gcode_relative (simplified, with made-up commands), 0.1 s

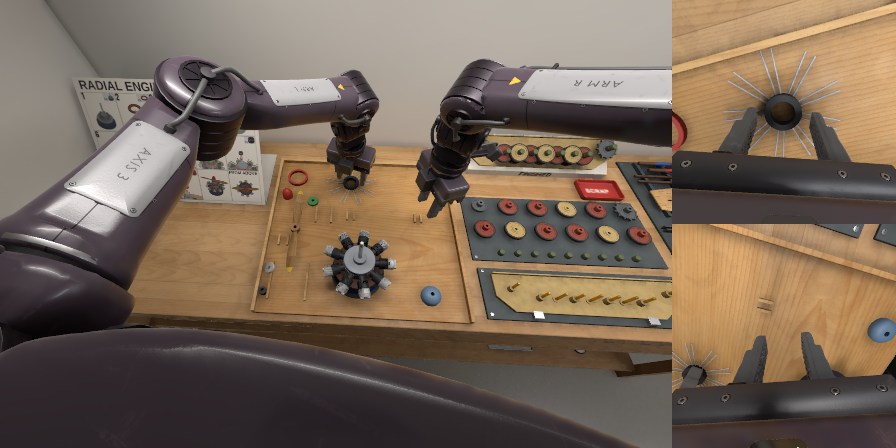R 542 -98 121, 0 1 -100, -87 -50 0, 37. L 650 95 43, 15 -2 -99, -16 -99 0, 57. Base. Head 13 58. Camera 125 15 650, 52 12 -85, 23 -97 0

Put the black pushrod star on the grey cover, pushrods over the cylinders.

T2 G91 G1 X0.4 Y-0.3 Z-5.5
